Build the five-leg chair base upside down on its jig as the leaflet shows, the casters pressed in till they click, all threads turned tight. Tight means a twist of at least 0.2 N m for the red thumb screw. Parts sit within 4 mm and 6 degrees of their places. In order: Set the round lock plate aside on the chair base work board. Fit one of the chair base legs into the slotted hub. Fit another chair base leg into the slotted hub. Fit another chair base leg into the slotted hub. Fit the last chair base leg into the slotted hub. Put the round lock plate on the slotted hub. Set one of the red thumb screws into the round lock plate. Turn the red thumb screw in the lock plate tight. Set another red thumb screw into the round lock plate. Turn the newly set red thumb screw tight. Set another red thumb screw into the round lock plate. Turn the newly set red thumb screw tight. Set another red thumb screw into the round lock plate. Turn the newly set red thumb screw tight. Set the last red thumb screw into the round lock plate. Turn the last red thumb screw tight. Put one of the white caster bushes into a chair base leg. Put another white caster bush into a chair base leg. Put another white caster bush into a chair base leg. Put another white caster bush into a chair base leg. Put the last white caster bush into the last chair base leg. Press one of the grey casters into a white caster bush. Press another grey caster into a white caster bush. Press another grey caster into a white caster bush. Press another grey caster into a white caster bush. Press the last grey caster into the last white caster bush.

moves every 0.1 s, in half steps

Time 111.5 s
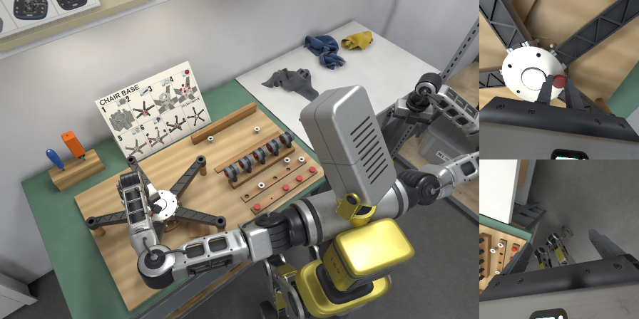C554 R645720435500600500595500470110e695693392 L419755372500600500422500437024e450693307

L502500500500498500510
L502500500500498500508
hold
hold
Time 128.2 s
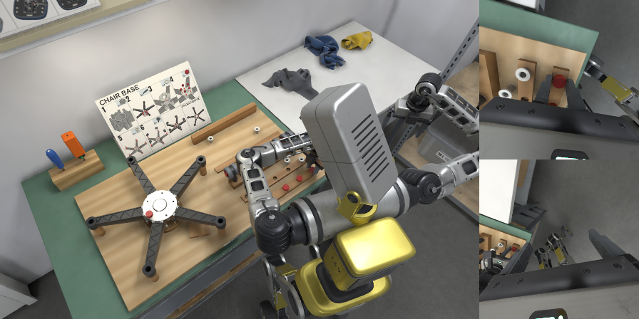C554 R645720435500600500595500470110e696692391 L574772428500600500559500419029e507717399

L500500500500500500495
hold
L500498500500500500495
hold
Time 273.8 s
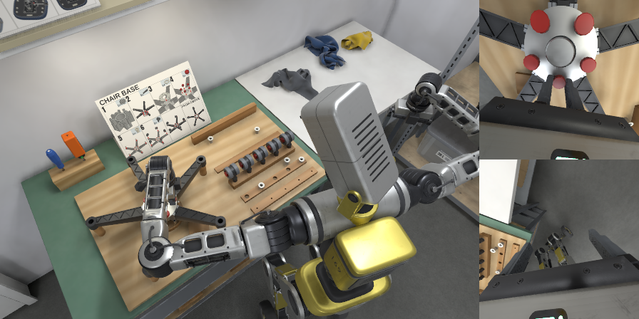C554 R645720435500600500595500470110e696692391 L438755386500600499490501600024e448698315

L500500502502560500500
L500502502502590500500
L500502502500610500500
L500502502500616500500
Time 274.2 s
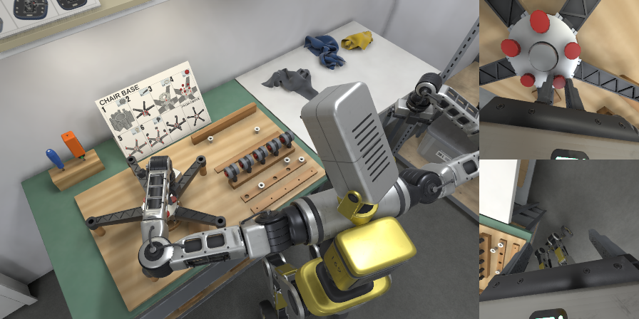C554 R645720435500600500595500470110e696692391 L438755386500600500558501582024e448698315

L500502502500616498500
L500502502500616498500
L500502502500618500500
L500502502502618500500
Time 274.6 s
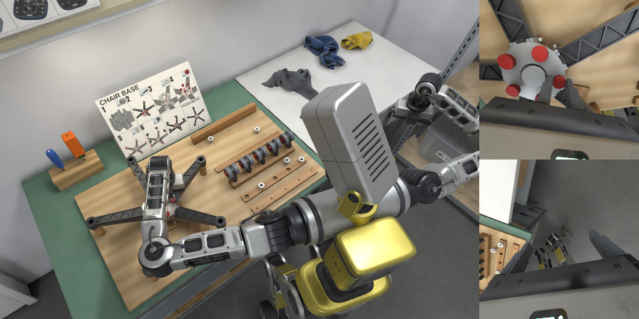C554 R645720435500600500595500470110e696692391 L438755386500600500600500506023e448698315

L500502502502618500500
L500502502500618500500
L500502502500616500500
L500502502500616500500
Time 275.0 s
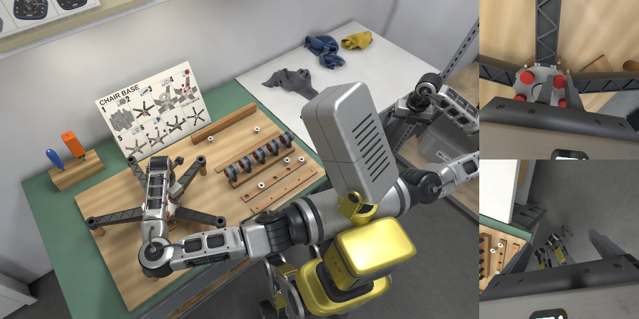C554 R645720435500600500595500470110e696692391 L438755386500600500568500426023e448698315

L500502502500618500500
L500502502500618500500
L500502502500618500500
L500502502500618500500
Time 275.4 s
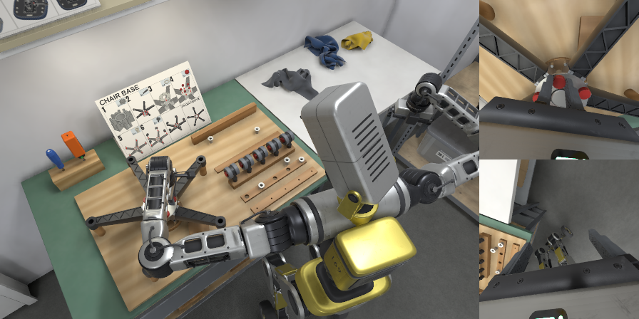C554 R645720435500600500595500470110e696692391 L438755386500600500484500401023e448698315

L500502502500616500500
L500500502500616500500
L500500502500612500500
L500500502500588500500
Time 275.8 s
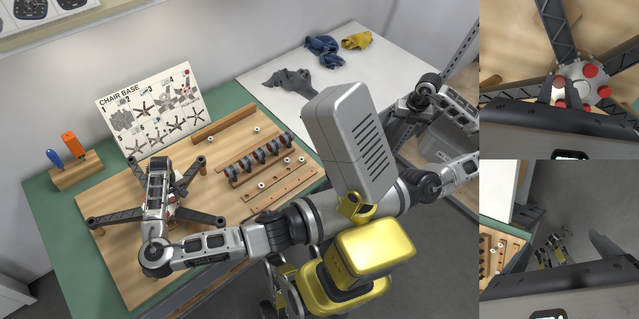C554 R645720435500600500595500470110e696692391 L438755386500600500416500446023e448698314

L500500502500558500500
L500500502500530500500
hold
hold
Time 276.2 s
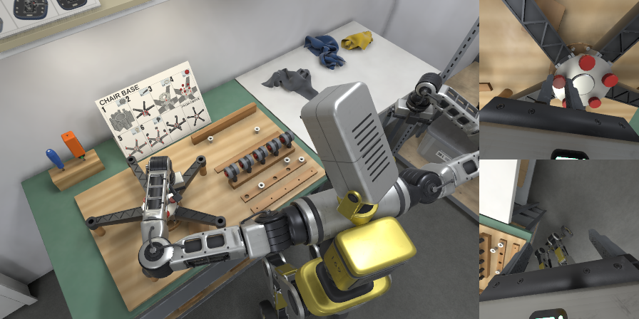C554 R645720435500600500595500470110e696692391 L438755386500600500407500464023e448698314

L500500502500500500510
L500500502500500500509
L500500500500494500500
L500500500500468500500
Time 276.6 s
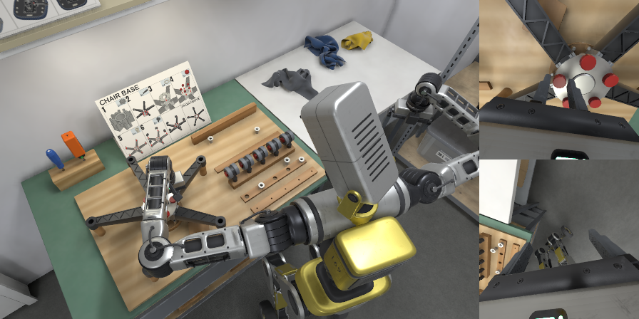C554 R645720435500600500595500470110e696692391 L438755386500600500409500460032e448699315

L500500500500440500500
L500500500500412500500
L500500498500392500500
L500500498500384500500
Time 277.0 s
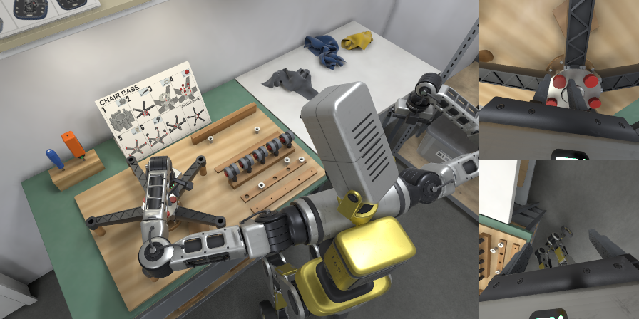C554 R645720435500600500595500470110e696692391 L438755386500600500457500410032e448699315

L500500500500382500500
L500500502500382500500
L500500500500384500500
L500500500500384500500
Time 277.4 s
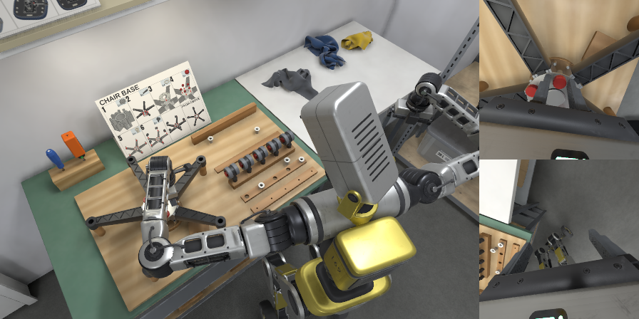C554 R645720435500600500595500470110e696692391 L438755386500600500543500410032e448699314

L500500500500382500500
L500500500500382500500
L500500500500384500500
L500500500500384500500
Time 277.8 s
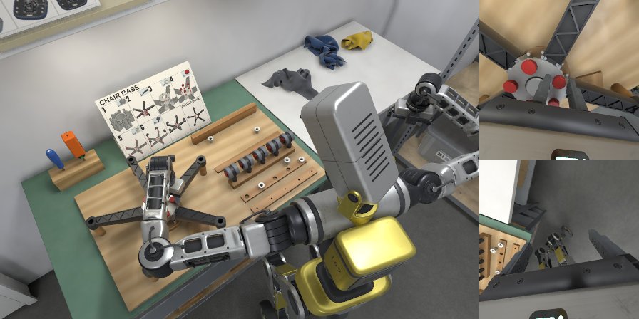C554 R645720435500600500595500470110e696692391 L438755386500600500597500477032e448699315

L500500500500382498500
L500500500500382498500
L500500500500382500500
L500500500500384500500
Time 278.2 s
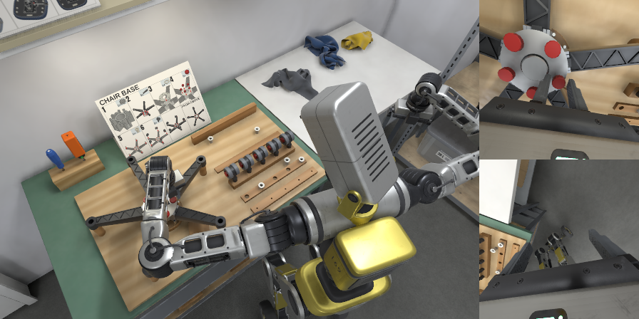C554 R645720435500600500595500470110e696692391 L438755386500600500578500562032e448699315

L500500500500384500500
L500500500500382500500
L500500500500388500500
L500500500500414500500
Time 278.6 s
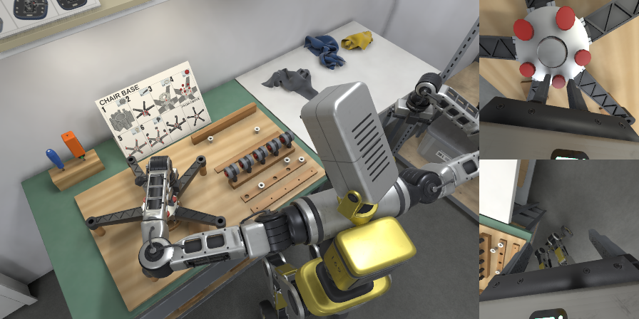C554 R645720435500600500595500470110e696692391 L438755386500600500506500600032e448699315

L500500500500442500468
L500500500500470500500
hold
hold
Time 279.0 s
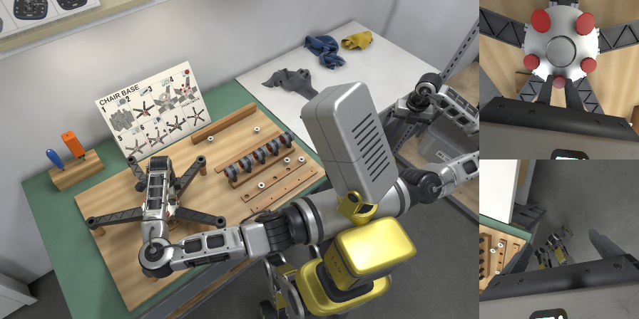C554 R645720435500600500595500470110e696692391 L438755386500600500486500599024e448699315

L500500502500506500500
L500500502500530500500
L500500502500560500500
L500500502500588500500
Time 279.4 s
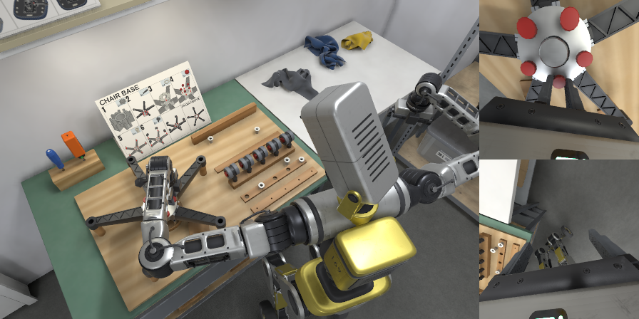C554 R645720435500600500595500470110e696692391 L438755386500600500517500598024e448699315

L500500502500610500500
L500500502500618500500
L500500502500618498500
L500500502500618498500
